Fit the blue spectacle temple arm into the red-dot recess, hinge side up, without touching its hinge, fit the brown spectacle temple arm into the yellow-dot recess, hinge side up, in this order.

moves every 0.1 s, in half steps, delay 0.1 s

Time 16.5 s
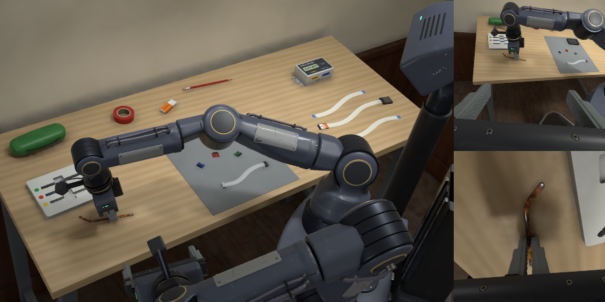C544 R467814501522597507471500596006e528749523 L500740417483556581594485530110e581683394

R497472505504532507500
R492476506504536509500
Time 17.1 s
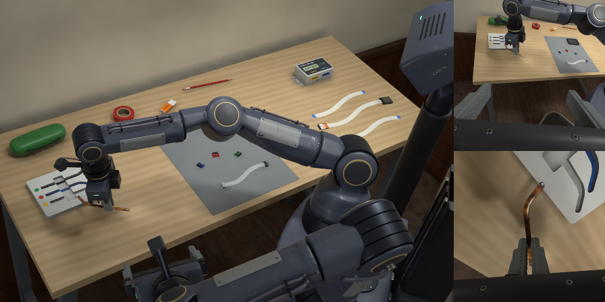C544 R464807503517598505509494599006e529745524 L500740417483556581594485530110e581683394

R490490508502536509500
R489492510502536507500
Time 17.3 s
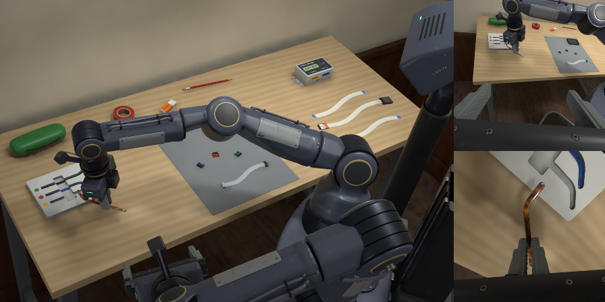C544 R463806503514599504523493597006e529744524 L500740417483556581594485530110e581683394

R487492509502536507500
R488494505502536509500
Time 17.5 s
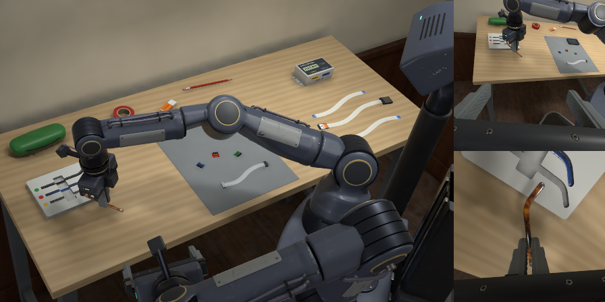C544 R461805504512599503536493593006e529744524 L500740417483556581594485530110e581683394

R490494508500538508500
R490494508500536506500
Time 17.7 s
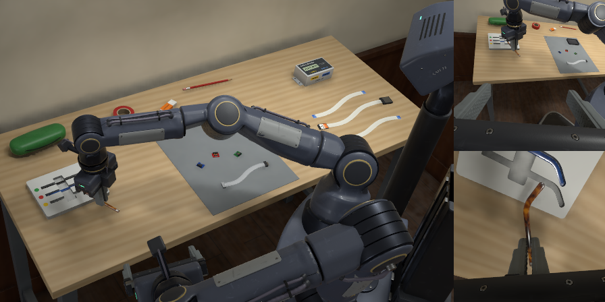C544 R460805504509600502549493587006e530743525 L500740417483556581594485530110e581683394

R488494507500538506500
R488496505500536506500
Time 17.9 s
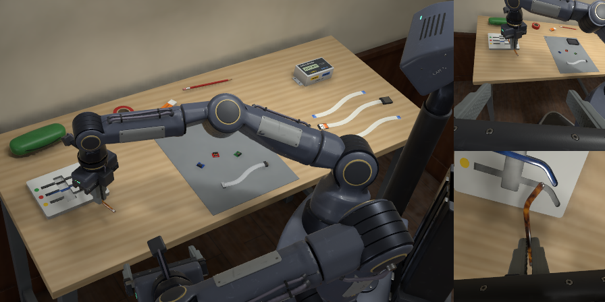C544 R458805505508600501561494579006e530744525 L500740417483556581594485530110e581683394

R490496508500536508500e500504510
R490496508498536508500e499504512
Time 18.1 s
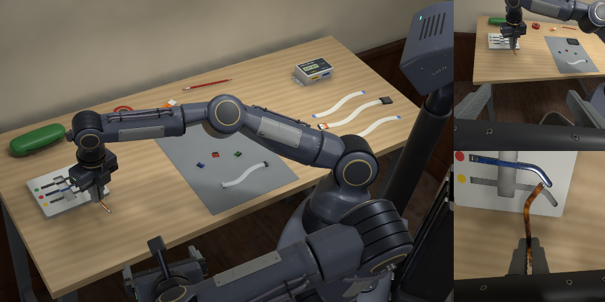C544 R456804506505600501572496569006e530744526 L500740417483556581594485530110e581683394

R490496508499538506500
R490496508499538506500
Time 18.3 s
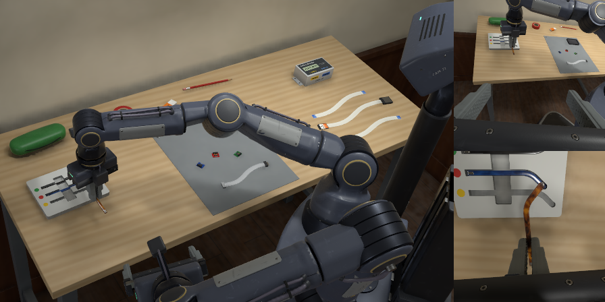C544 R455804507502600499581498558006e530744526 L500740417483556581594485530110e581683394

R490498506499536506500
R488498507497536505500
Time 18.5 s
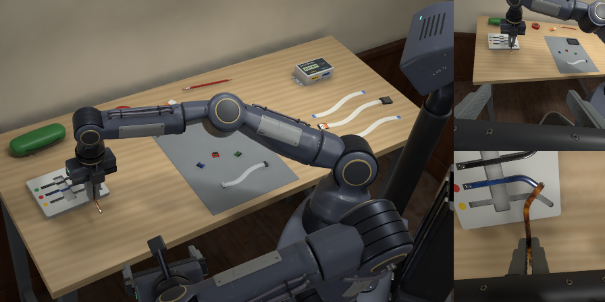C544 R454804507500600499589500546006e530744527 L500740417483556581594485530110e581683394

R488498507497536505500
R490498508497538505500
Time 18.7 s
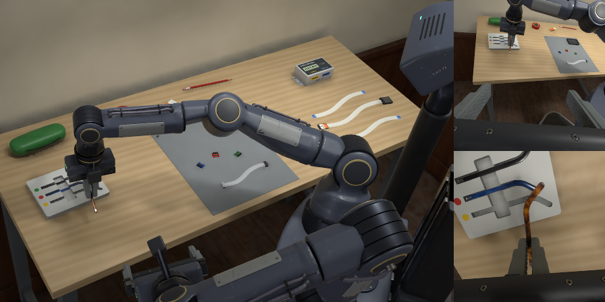C544 R452804508498600498594502534006e530744526 L500740417483556581594485530110e581683394

R490498508496538507500
R490500508496536507500
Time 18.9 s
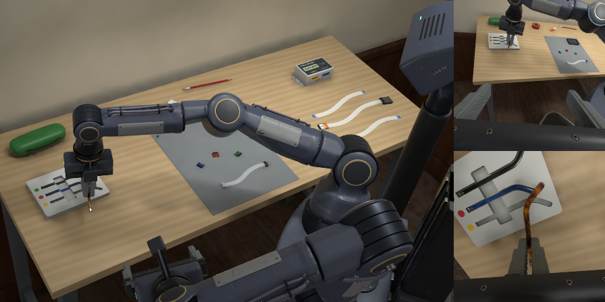C544 R451804509496600497598504520006e530744527 L500740417483556581594485530110e581683394

R490500508495536505500
R488500507495536505500
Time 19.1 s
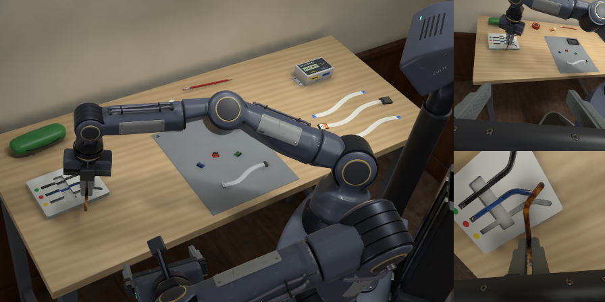C544 R449804509493600496600507506006e530744528 L500740417483556581594485530110e581683394

R488500507495538505500
R488500507495538505500
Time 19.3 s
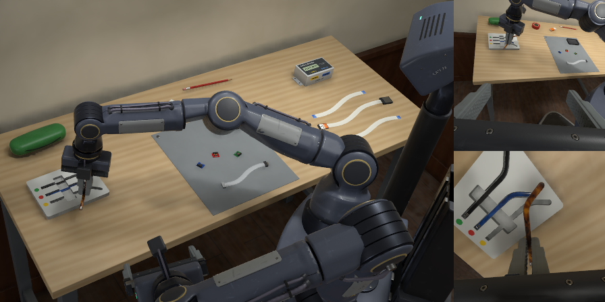C544 R448804510491599495599509492006e530744528 L500740417483556581594485530110e581683394

R488500507495536505500
R488502507493536504500
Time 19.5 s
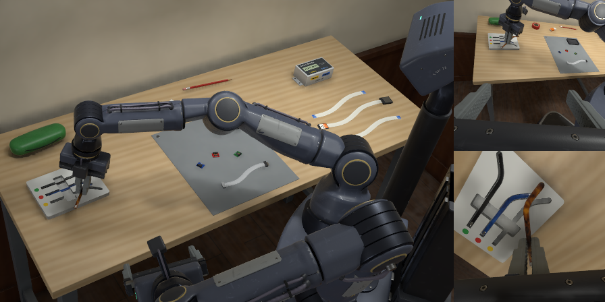C544 R446804511489599495597510478006e530744528 L500740417483556581594485530110e581683394

R487502509493538504500
R487504509493538504500
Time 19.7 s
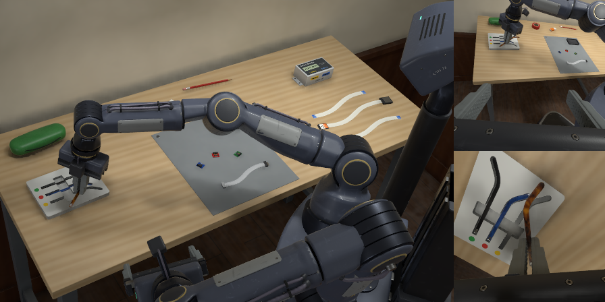C544 R444805511486599494593510464006e530745528 L500740417483556581594485530110e581683394

R488504507493536504500
R485504509491536504500
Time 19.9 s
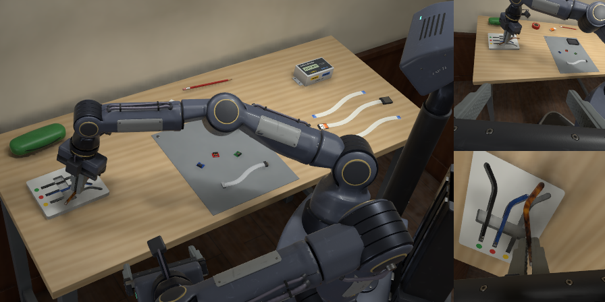C544 R443805512484598493586511451006e530746528 L500740417483556581594485530110e581683394

R485506509491536504500
R488510507491536502500
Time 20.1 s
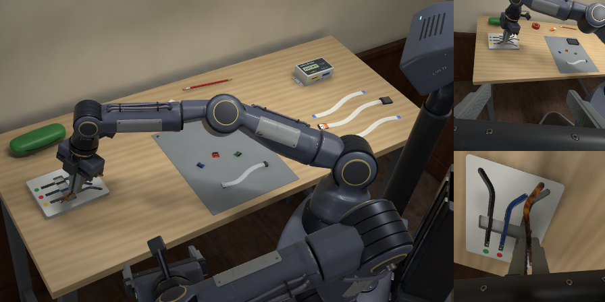C544 R441806513482598492579510439006e529747528 L500740417483556581594485530110e581683394

R488514507491536502500
R490520506491532504500
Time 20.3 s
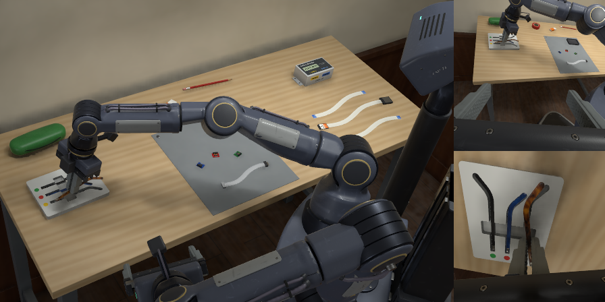C544 R439808514480598491569508428006e529749527 L500740417483556581594485530110e581683394

R495524505493526502500
R499516504496516501500
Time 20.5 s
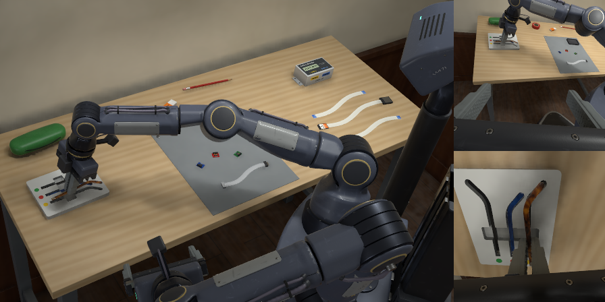C544 R438810514478597491561506421006e529750528 L500740417483556581594485530110e581683394

hold
R503498503
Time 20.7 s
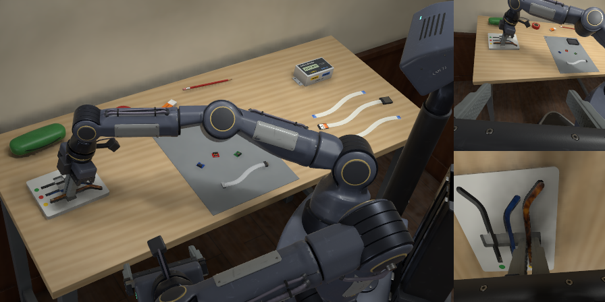C544 R437812514478597491557505418006e529750528 L500740417483556581594485530110e581683394

hold
hold
hold
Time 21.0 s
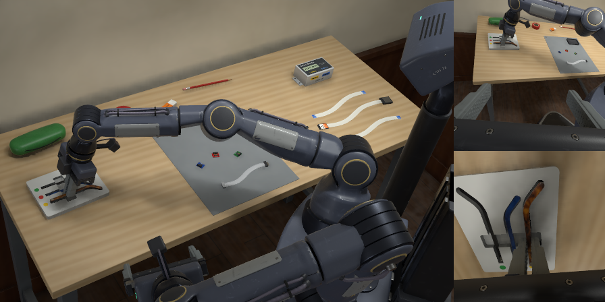C544 R438812515478597491557505418006e529750528 L500740417483556581594485530110e581683394

R504500501500498500500
R504502501
R504504501500498500500
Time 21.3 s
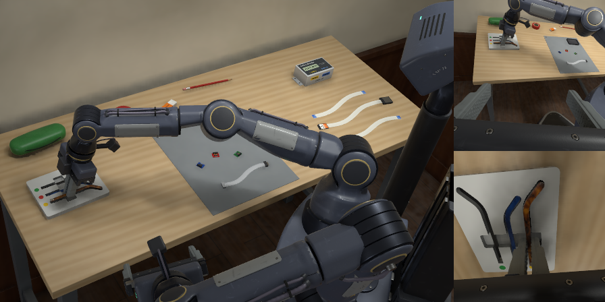C544 R438812515478597491558505419006e529750528 L500740417483556581594485530110e581683394

R504508501
R502510500
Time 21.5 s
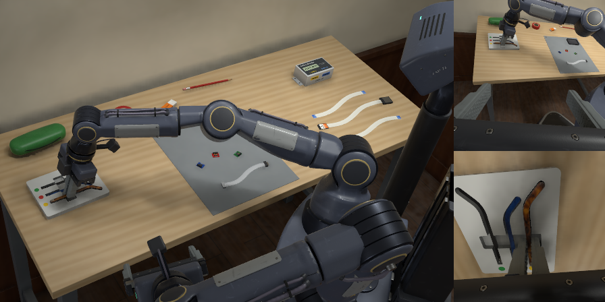C544 R438813515478597490558505419006e529751528 L500740417483556581594485530110e581683394

R502512500
hold
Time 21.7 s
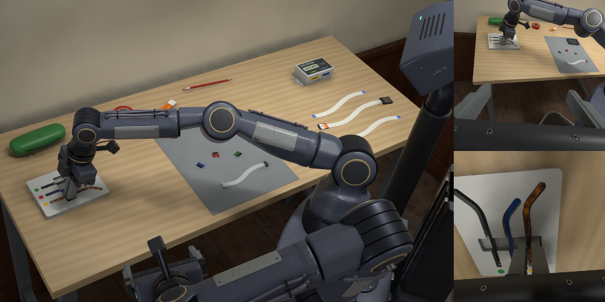C544 R437814514478597490558505419006e528752528 L500740417483556581594485530110e581683394

R504502501
hold
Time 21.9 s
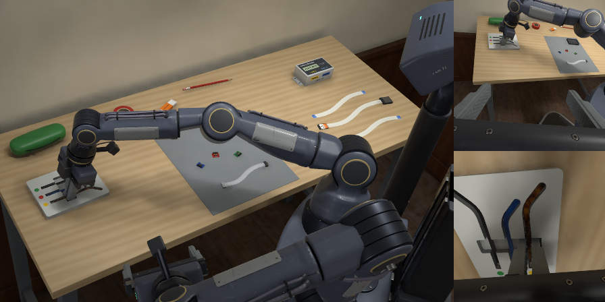C544 R438815515478597491558505419006e529752528 L500740417483556581594485530110e581683394

hold
R504498501500500500510
R504498501500500500505
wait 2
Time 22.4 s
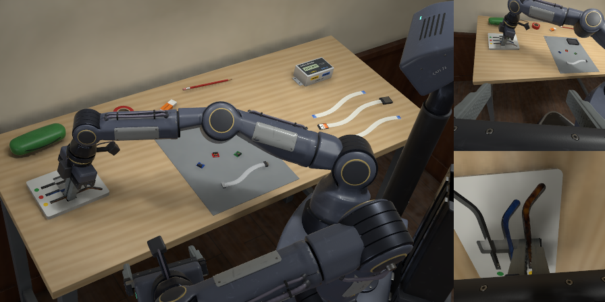C544 R438815515478597491558505419006e529752528 L500740417483556581594485530110e581683394

hold
hold
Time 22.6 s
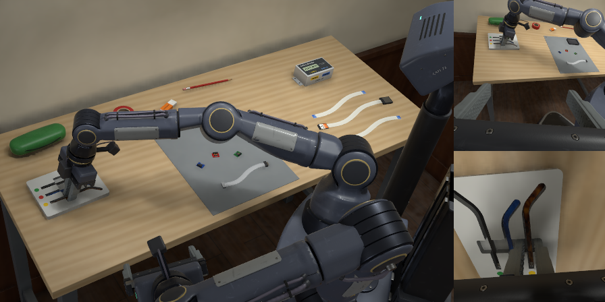C544 R438815515478597491558505419011e529752528 L500740417483556581594485530110e581683394

hold
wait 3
R501484502
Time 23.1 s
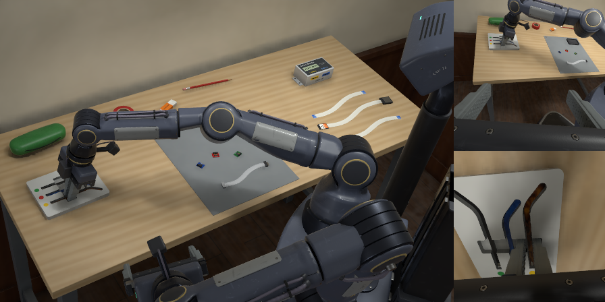C544 R438815515478597491558505419011e529752528 L500740417483556581594485530110e581683394

R504464501500500502500e499488504
R508440500502500507500e513456530
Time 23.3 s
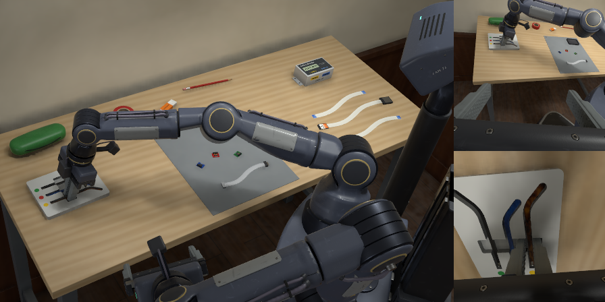C544 R437813515478597491558505419011e529750528 L500740417483556581594485530110e581683394

R517424504507500512500
R532422504508498516500
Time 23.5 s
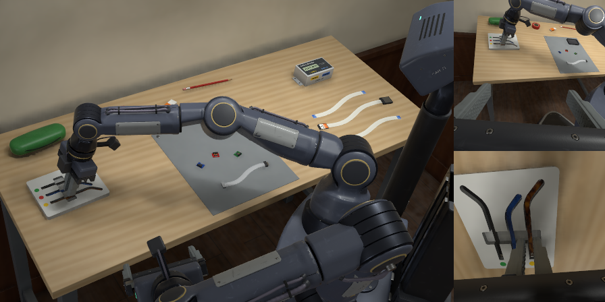C544 R438806514475596492558508419011e532742534 L500740417483556581594485530110e581683394

R544430505508498518500
R552436505508500518500
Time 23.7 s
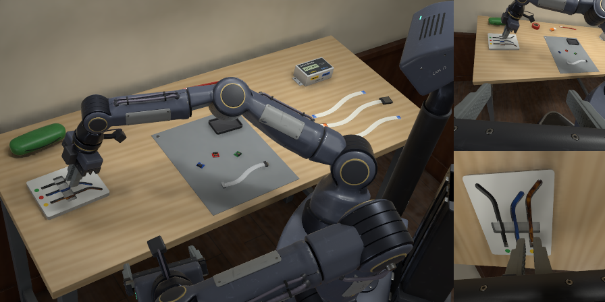C544 R442797515468595495558515420011e537731541 L500740417483556581594485530110e581683394

R565444504508500516500
R561456503505500512500
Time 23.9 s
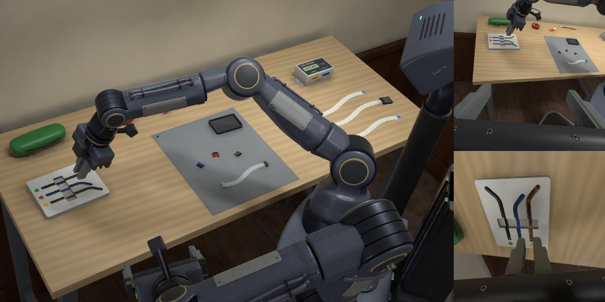C544 R448791515462592498556522420011e545720545 L500740417483556581594485530110e581683394

R535478500503500505500
hold
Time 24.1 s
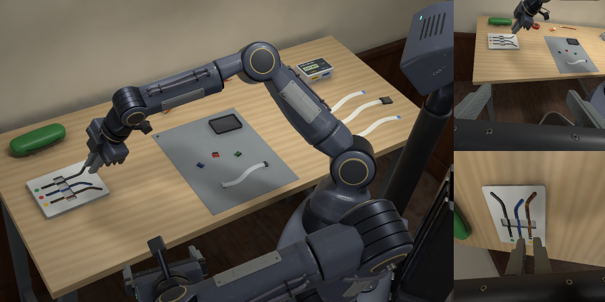C544 R454787516458591500555526421011e549716546 L500740417483556581594485530110e581683394

hold
hold
